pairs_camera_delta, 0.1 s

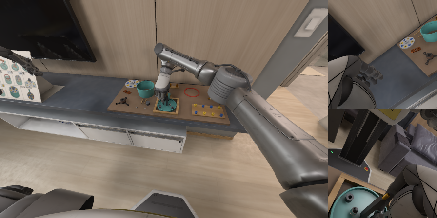R -2 -51 641, -1 72 69, -40 63 -67, 1, tips 16 37 134, 17 60 135, 7 49 68, -12 47 60. L -494 -96 374, 0 70 71, -15 70 -70, 104, tips 9 10 133, 25 -112 135, 7 -113 135, -11 -113 131. Base. Head 9 45. Camera 480, 0 -70 -71

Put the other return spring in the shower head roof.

R: position x=-1 y=+7 z=+7 grip=-1 thumb thumb_x=+1 thumb_y=+11 thumb_z=-4 index index_x=+2 index_y=-11 index_z=-4 middle middle_x=+0 middle_y=+0 middle_z=+0 ring ring_x=+0 ring_y=+0 ring_z=+0 | L: position x=+0 y=+0 z=+0 rotation rx=+0.1 ry=+0.0 rz=+0.0 | base forward=+0 left=+0 turn_left=+0.0
